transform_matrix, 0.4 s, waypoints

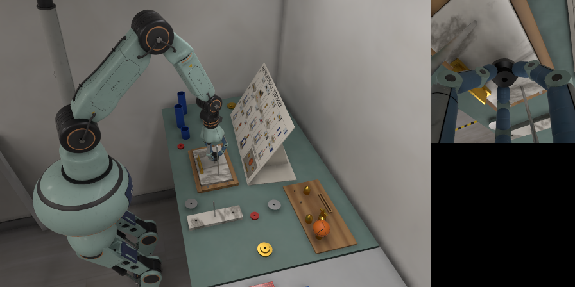R 421 98 78, 1 -5 -100, 46 -88 5, 25, tips 0 -17 146, 19 11 147, -19 11 147. Base. Camera 249 -873 1010, 14 74 -66, 97 -22 -4
matrix: 0.886 0.463 0.014 0.421 0.463 -0.885 -0.049 0.098 -0.010 0.050 -0.999 0.078; gripper: 0.025; thumb: 0.000 -0.017 0.146; index: 0.019 0.011 0.147; middle: -0.019 0.011 0.147
base: 0.000 0.000 0.000

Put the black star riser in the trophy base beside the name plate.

matrix: 0.886 0.463 0.015 0.421 0.463 -0.885 -0.049 0.098 -0.010 0.050 -0.999 0.070; gripper: 0.010; thumb: 0.000 -0.005 0.140; index: 0.002 0.001 0.137; middle: -0.001 0.000 0.137
base: 0.001 0.000 0.000
